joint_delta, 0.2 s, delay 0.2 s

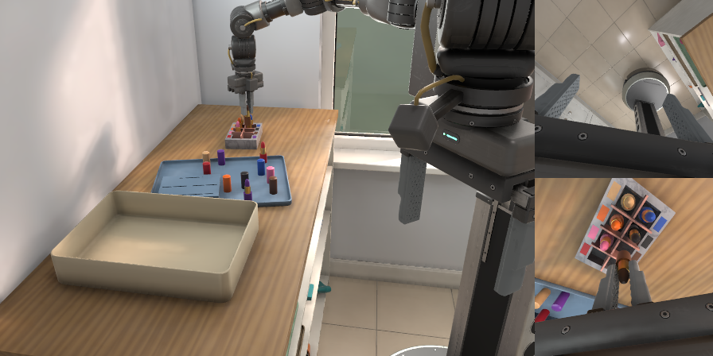R joints 92 90 -116 66 -69 9 -35, 275 -773 974, 0 0 -100, -97 -23 0, 15. L joints 132 35 -134 83 -78 35 128, 563 393 1259, 0 0 -100, 0 -100 0, 110. Torso joints 866. Base. Camera 868 657 1519, -37 -81 -46, -90 43 -3

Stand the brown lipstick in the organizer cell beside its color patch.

R494497496499510504504494 L499499500498500500499500 B500500500
